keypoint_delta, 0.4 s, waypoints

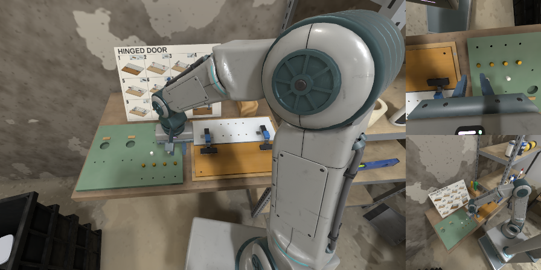R -85 529 366, 0 100 0, -100 0 -8, 30. Base. Camera 587, 0 77 64, 100 0 0

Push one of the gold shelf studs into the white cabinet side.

R486522483499499499499499499 B500500500
